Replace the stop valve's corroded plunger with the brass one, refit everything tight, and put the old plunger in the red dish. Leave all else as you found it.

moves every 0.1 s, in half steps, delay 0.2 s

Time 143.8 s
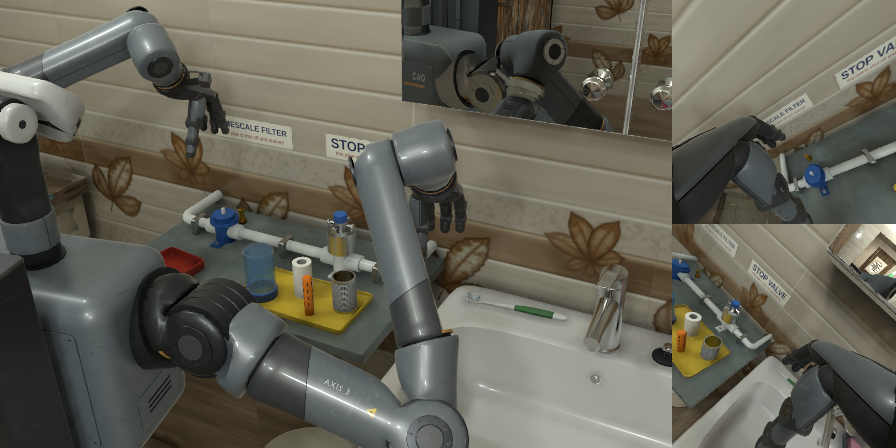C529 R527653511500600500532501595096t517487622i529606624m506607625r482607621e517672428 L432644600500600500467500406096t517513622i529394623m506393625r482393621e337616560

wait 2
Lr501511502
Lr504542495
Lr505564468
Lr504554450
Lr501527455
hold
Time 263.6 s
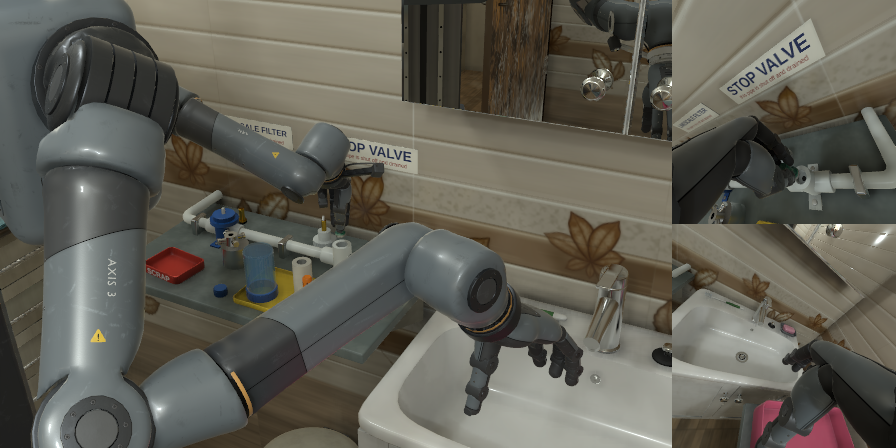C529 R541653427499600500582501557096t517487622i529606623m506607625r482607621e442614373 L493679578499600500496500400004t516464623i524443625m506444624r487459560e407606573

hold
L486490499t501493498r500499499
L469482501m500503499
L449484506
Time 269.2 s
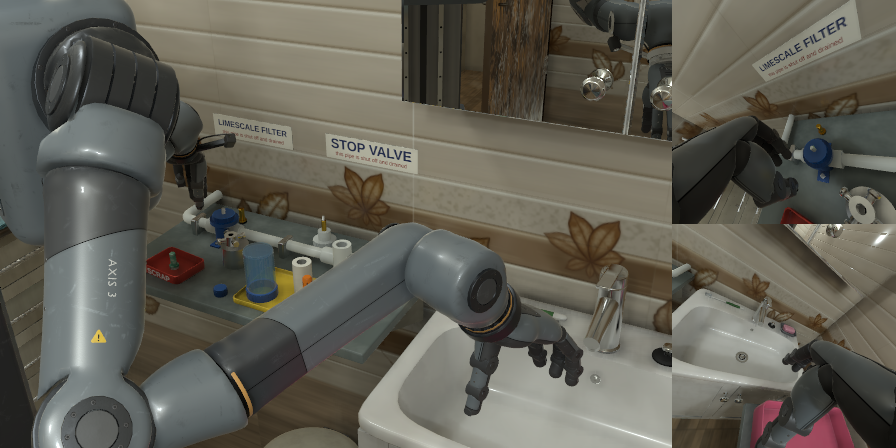C529 R541653427499600500583501556096t517487622i529606623m506607625r482607621e442614373 L426676609500600500521500402027t516475623i525432625m506432624r487460567e357576583

L550514578500480500500
L545528572500482500500
R500500500 L533542554503484500500
L521552535503486500500
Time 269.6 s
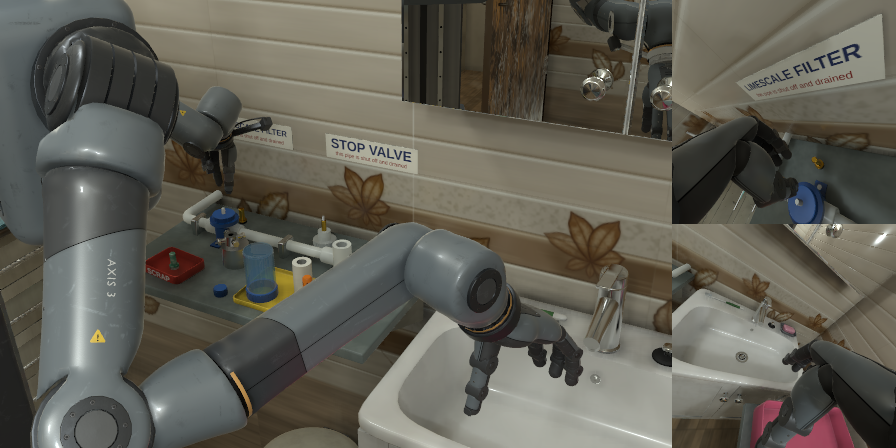C529 R541653427499600500583501556096t517487622i529606623m506607625r482607621e442614373 L436678624500600499534499406027t516475623i525432625m506432624r487460567e365583585

L509550517503490500500e539534493
L502538507503492500500
L500520503
hold
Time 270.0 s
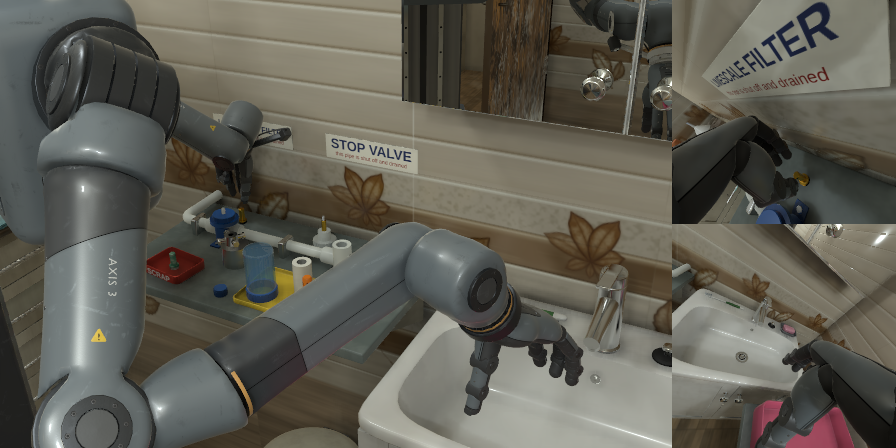C529 R541653427499600500583501556096t517487622i529606623m506607625r482607621e442614373 L440689631499600500543500410027t516475623i525432625m506432624r487460567e376593583

hold
L498500499
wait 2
L497510498
L495520496
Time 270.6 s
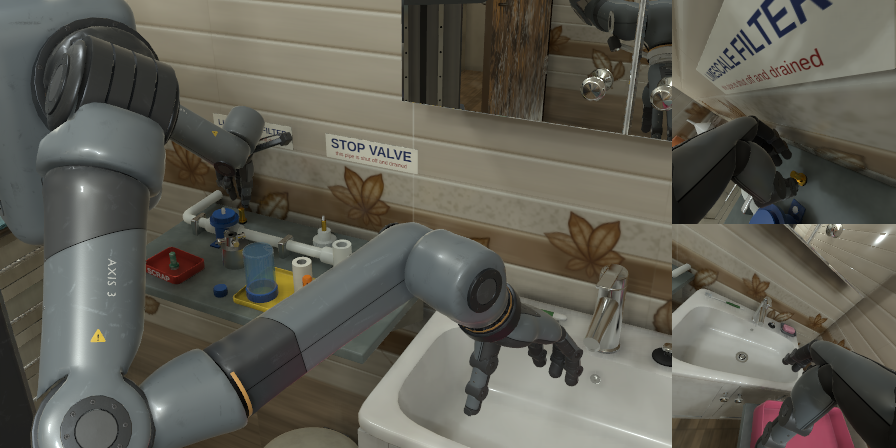C529 R541653427499600500583501557096t517487622i529606623m506607625r482607621e442614373 L440690631500600500544501410027t516475623i525432625m506432624r487460567e378595583

L494528498
L497528500
L498524499
L500518500
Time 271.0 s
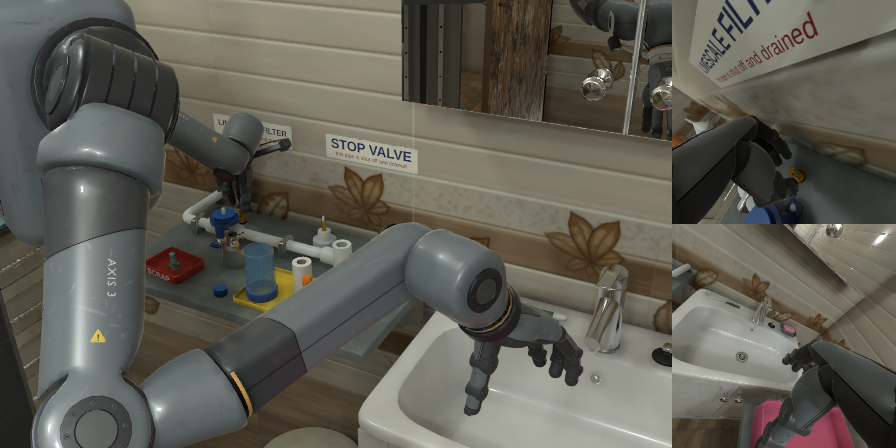C529 R541653427499600500583501557096t517487622i529606623m506607625r482607621e442614373 L439695630500600500544501410027t516475623i525432625m506432624r487460567e379598581

L500510500
L501504498
hold
hold
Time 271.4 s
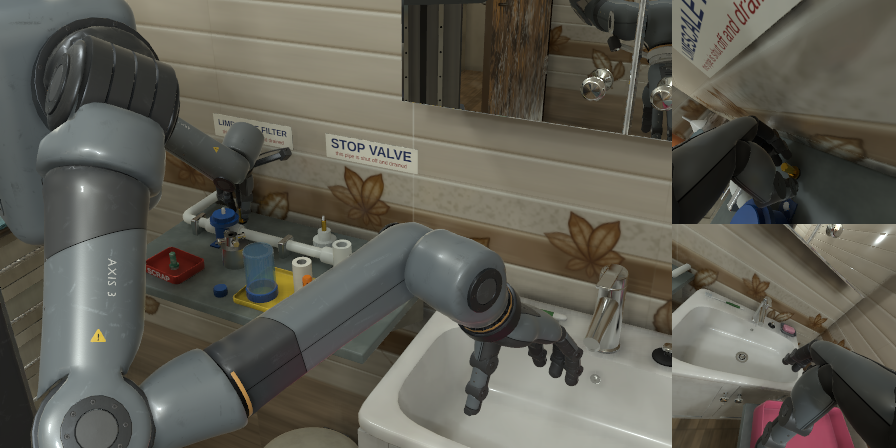C529 R541653427499600500582501557096t517487622i529606623m506607625r482607621e442614373 L439698630500600500544501410027t516475623i525432625m506432624r487460567e380599580

hold
Lt500495500i499506499m500504500
hold
Lm500504500
Lt500496500i500504500m500504500
Lt500497500m500504500
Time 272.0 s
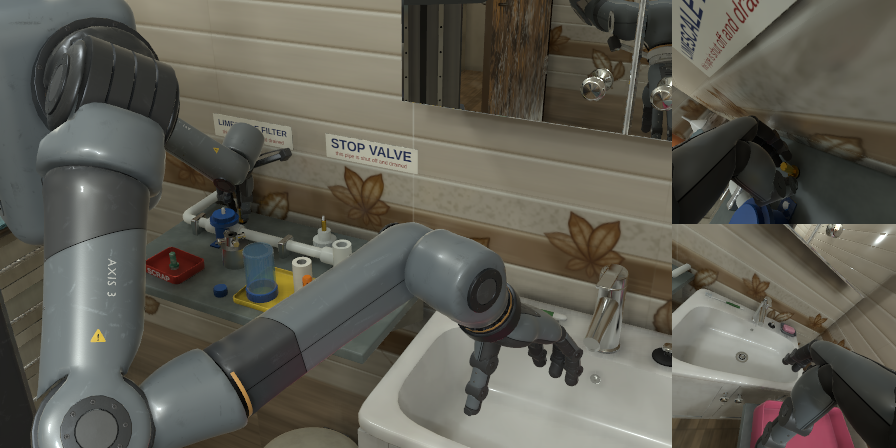C529 R541653427499600500583501557096t517487622i529606623m506607625r482607621e442614373 L439698630500600501544501410020t516472623i525436624m506434624r487460567e380599580

Lt500497500i500503500m500504500
Lt500496500i500504500m500504500
Li500504500m500504500
Lt500496500i500504500m500504500
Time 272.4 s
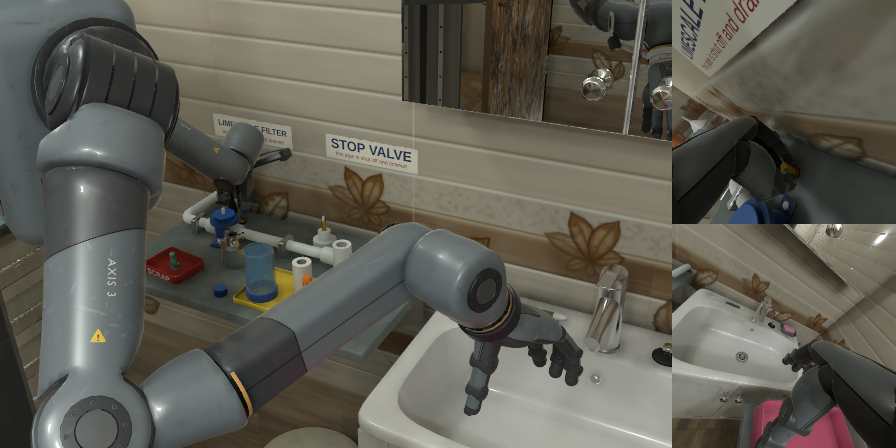C529 R541653427499600500583501557096t517487622i529606623m506607625r482607621e442614373 L439698630500600501544501410012t516468623i525440624m506439624r487460567e380599580

Lt500501500i500499500m500505500
Li500499500m500505500
Lm500505500
Lt501496499i500502499m500500499
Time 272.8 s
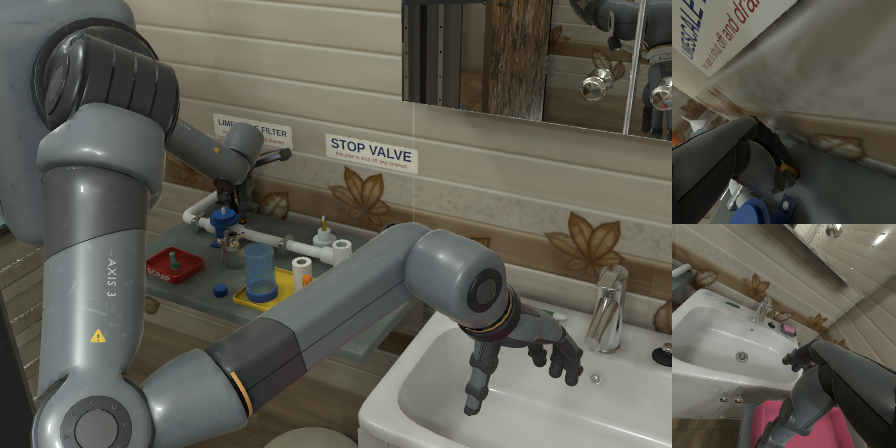C529 R541653427499600500583501557096t517487622i529606623m506607625r482607621e442614373 L439698630500600501544501410007t516466624i524442625m506444624r487460567e380599580

Lt501494499i500503499m500500499r500500498
Lm500499499r500500497
hold
L500494500t500497499i500503499r500500497
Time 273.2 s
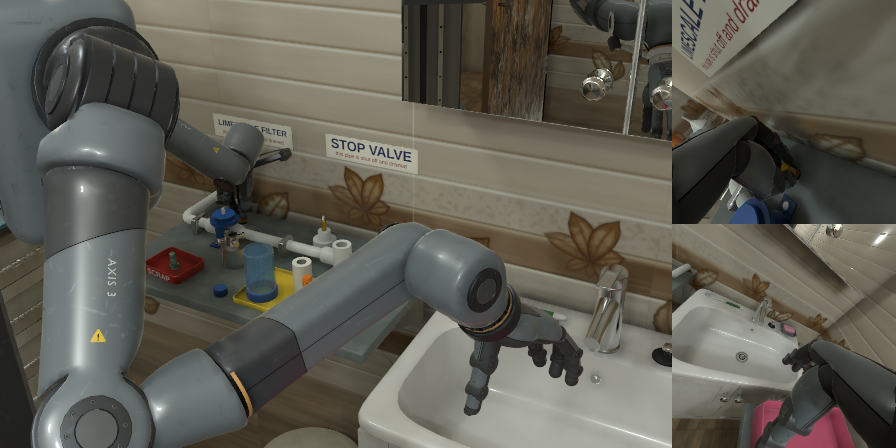C529 R541653427499600500583501557096t517487622i529606623m506607625r482607621e442614373 L439698630500600501544501410005t517465623i525442624m506446624r487460567e380599580

L500484500
L500472500i500504499r500499498
L500462500r500499498
L499468502t501496499
